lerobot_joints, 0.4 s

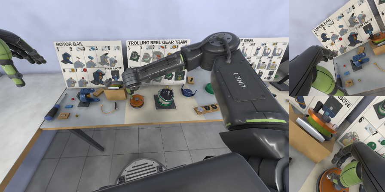R joints 105 18 -114 104 61 -71 102, 502 -26 56, -2 1 -100, 99 -11 -2, 20, tips 15 30 124, 24 65 125, 6 65 125, -10 40 66, -21 39 59. L joints 106 59 -59 115 86 -106 52, 416 262 328, 0 0 -100, -100 0 0, 96, tips 15 12 123, 21 -106 124, 4 -106 125, -13 -107 122, -28 -104 102. Torso joints 330. Base. Camera 97 -16 496, 64 -15 -75, -22 -98 0
{"right_j1.pos": 104.9, "right_j2.pos": 18.0, "right_j3.pos": -114.0, "right_j4.pos": 104.4, "right_j5.pos": 61.4, "right_j6.pos": -70.8, "right_j7.pos": 101.5, "right_grip.pos": 21, "right_thumb_x.pos": 15.0, "right_thumb_y.pos": 29.7, "right_thumb_z.pos": 124.0, "right_index_x.pos": 24.3, "right_index_y.pos": 64.7, "right_index_z.pos": 125.5, "right_middle_x.pos": 6.2, "right_middle_y.pos": 64.6, "right_middle_z.pos": 125.3, "right_ring_x.pos": -9.6, "right_ring_y.pos": 39.8, "right_ring_z.pos": 65.7, "right_little_x.pos": -21.0, "right_little_y.pos": 39.1, "right_little_z.pos": 59.3, "left_j1.pos": 105.9, "left_j2.pos": 59.5, "left_j3.pos": -58.8, "left_j4.pos": 114.5, "left_j5.pos": 85.6, "left_j6.pos": -106.1, "left_j7.pos": 51.6, "left_grip.pos": 100, "left_thumb_x.pos": 15.1, "left_thumb_y.pos": 12.0, "left_thumb_z.pos": 123.1, "left_index_x.pos": 21.1, "left_index_y.pos": -105.7, "left_index_z.pos": 124.2, "left_middle_x.pos": 4.0, "left_middle_y.pos": -106.2, "left_middle_z.pos": 125.3, "left_ring_x.pos": -12.5, "left_ring_y.pos": -106.9, "left_ring_z.pos": 121.5, "left_little_x.pos": -28.1, "left_little_y.pos": -104.4, "left_little_z.pos": 102.2, "t1.pos": 330.2, "forward.pos": 0.0, "left.pos": 0.0, "turn_left.pos": 0.0}

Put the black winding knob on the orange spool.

{"right_j1.pos": 106.5, "right_j2.pos": 18.5, "right_j3.pos": -112.6, "right_j4.pos": 105.1, "right_j5.pos": 63.0, "right_j6.pos": -72.2, "right_j7.pos": 100.6, "right_grip.pos": 21, "right_thumb_x.pos": 15.4, "right_thumb_y.pos": 29.3, "right_thumb_z.pos": 124.3, "right_index_x.pos": 24.2, "right_index_y.pos": 64.5, "right_index_z.pos": 125.5, "right_middle_x.pos": 6.1, "right_middle_y.pos": 65.0, "right_middle_z.pos": 125.3, "right_ring_x.pos": -9.6, "right_ring_y.pos": 39.8, "right_ring_z.pos": 65.6, "right_little_x.pos": -20.7, "right_little_y.pos": 39.1, "right_little_z.pos": 59.3, "left_j1.pos": 106.0, "left_j2.pos": 59.5, "left_j3.pos": -58.7, "left_j4.pos": 114.6, "left_j5.pos": 85.7, "left_j6.pos": -106.2, "left_j7.pos": 51.7, "left_grip.pos": 100, "left_thumb_x.pos": 15.1, "left_thumb_y.pos": 12.0, "left_thumb_z.pos": 123.1, "left_index_x.pos": 21.1, "left_index_y.pos": -105.6, "left_index_z.pos": 124.2, "left_middle_x.pos": 4.0, "left_middle_y.pos": -106.2, "left_middle_z.pos": 125.3, "left_ring_x.pos": -12.5, "left_ring_y.pos": -106.9, "left_ring_z.pos": 121.5, "left_little_x.pos": -28.1, "left_little_y.pos": -104.4, "left_little_z.pos": 102.2, "t1.pos": 330.3, "forward.pos": 0.0, "left.pos": 0.0, "turn_left.pos": 0.0}
